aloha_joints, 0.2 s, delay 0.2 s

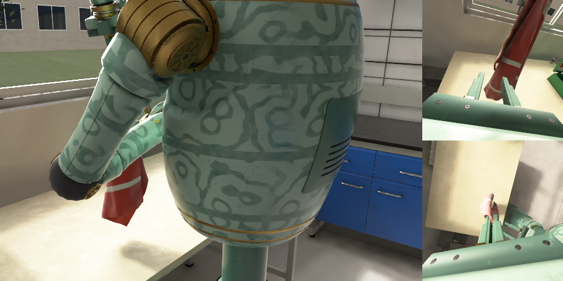R joints 119 7 -120 63 155 -116 147, 520 -122 589, -2 -27 -96, -88 -45 14, 3. L joints 35 10 -80 111 5 -102 103, 418 -53 387, 90 -18 -40, -19 -98 0, 37. Torso joints 612. Base. Camera -388 700 684, 55 -79 -27, -82 -58 3
[0.616, 0.175, -1.393, 1.937, 0.094, -1.782, 1.805, 0.34, 2.070, 0.124, -2.087, 1.094, 2.710, -2.031, 2.560, 0.03, 0.612, 0.000, 0.000, 0.000]

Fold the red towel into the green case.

[0.624, 0.061, -1.359, 1.771, 0.068, -1.781, 1.830, 0.30, 2.071, 0.124, -2.088, 1.094, 2.711, -2.031, 2.562, 0.00, 0.612, 0.000, 0.000, 0.000]
